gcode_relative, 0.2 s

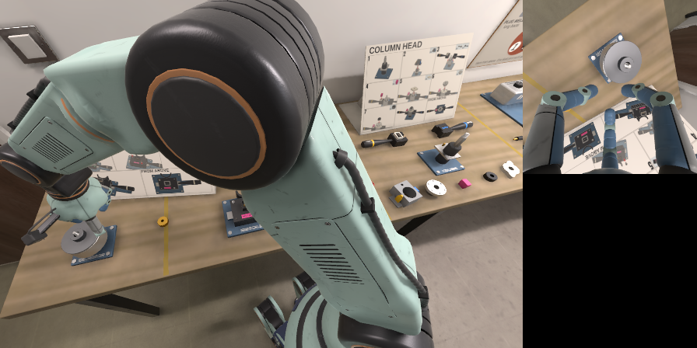R 440 375 981, 21 24 -95, 96 12 24, 41, tips 0 -29 146, 24 14 147, -24 14 146. Base. Head -33 54. Camera 36 169 1466, 49 -32 -81, -55 -84 0

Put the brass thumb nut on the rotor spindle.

G91 G1 X-5.9 Y-27.6 Z-1.7 A-3.3 B-7.1 C17.1 S40.6
